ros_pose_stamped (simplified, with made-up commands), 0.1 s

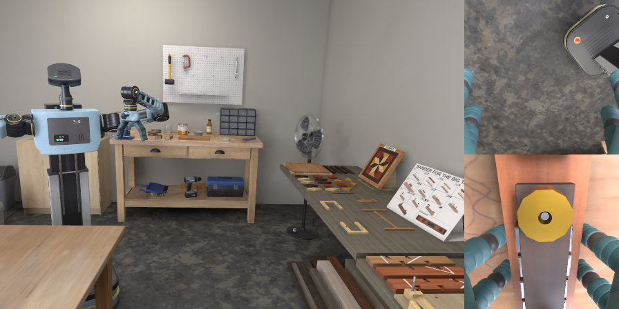R 393 -565 14, 1 -1 -100, 86 -51 1, 51, tips 19 -32 130, 19 35 131, -19 35 131, -19 -32 131. L 391 245 385, 0 0 -100, -65 -76 0, 112, tips 18 66 131, 19 -66 131, -19 -66 131, -19 66 131. Base. Camera 1987 -201 660, -82 54 -21, 54 84 4
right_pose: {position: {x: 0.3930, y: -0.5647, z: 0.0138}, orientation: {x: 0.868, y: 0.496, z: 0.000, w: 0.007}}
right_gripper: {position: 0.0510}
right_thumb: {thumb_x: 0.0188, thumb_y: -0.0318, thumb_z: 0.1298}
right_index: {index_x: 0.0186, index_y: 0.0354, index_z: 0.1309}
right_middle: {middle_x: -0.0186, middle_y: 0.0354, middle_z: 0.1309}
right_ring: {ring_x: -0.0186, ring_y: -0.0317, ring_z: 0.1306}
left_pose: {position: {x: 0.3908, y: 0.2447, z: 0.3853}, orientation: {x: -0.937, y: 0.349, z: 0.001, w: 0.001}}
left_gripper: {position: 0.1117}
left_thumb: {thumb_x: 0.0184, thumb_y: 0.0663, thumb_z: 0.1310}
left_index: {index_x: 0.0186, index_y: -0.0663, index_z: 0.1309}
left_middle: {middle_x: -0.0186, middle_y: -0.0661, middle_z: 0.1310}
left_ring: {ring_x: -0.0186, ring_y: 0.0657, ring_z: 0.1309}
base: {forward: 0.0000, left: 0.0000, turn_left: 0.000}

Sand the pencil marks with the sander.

right_pose: {position: {x: 0.3286, y: -0.5279, z: 0.0108}, orientation: {x: 0.869, y: 0.495, z: -0.002, w: 0.001}}
right_gripper: {position: 0.0363}
right_thumb: {thumb_x: 0.0188, thumb_y: -0.0041, thumb_z: 0.1203}
right_index: {index_x: 0.0186, index_y: -0.0104, index_z: 0.1120}
right_middle: {middle_x: -0.0186, middle_y: -0.0105, middle_z: 0.1119}
right_ring: {ring_x: -0.0186, ring_y: 0.0109, ring_z: 0.1109}
left_pose: {position: {x: 0.3883, y: 0.2453, z: 0.3863}, orientation: {x: -0.937, y: 0.349, z: 0.000, w: 0.002}}
left_gripper: {position: 0.1113}
left_index: {index_x: 0.0186, index_y: -0.0662, index_z: 0.1310}
left_middle: {middle_x: -0.0186, middle_y: -0.0656, middle_z: 0.1310}
left_ring: {ring_x: -0.0186, ring_y: 0.0660, ring_z: 0.1305}
